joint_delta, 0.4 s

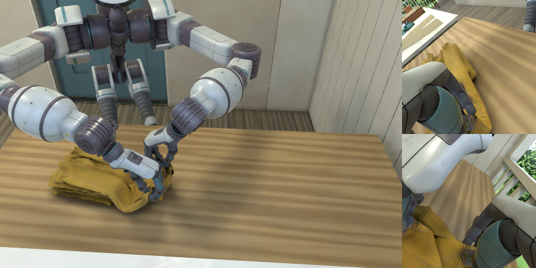R joints 139 39 -107 87 107 -39 -11, 880 -70 99, 6 7 -100, 59 80 10, 1, tips 22 49 151, 29 71 154, 6 70 154. L joints 126 27 -84 78 119 -87 -75, 770 8 101, 4 7 -100, 60 80 8, 0, tips 21 -51 151, 29 -69 153, 6 -68 152. Torso joints 271. Base. Camera 1644 -183 944, -73 27 -63, 34 94 0

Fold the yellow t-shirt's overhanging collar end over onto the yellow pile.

R521558511555517500485499t501511496i500491497m500497499 L531491499558491516583501t502491497i500508497m500500500 T497 B500500500
